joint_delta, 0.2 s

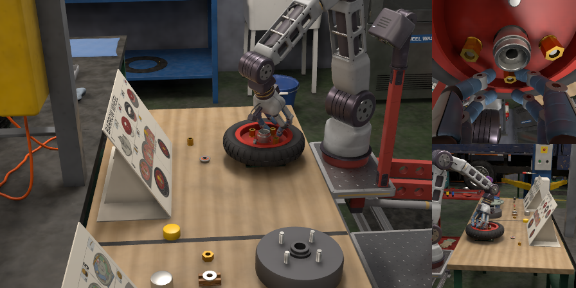R joints -33 7 120 -6 80 80, 586 144 90, -32 -33 -89, 72 -70 0, 25, tips 19 -19 146, 18 23 148, -18 19 146, -18 -19 147. Torso joints 271. Base. Camera 869 1739 866, -5 -89 -46, -100 6 -1

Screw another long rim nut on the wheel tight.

R522479528493492483495t500500500i500496499m500499501r500500500 B500500500
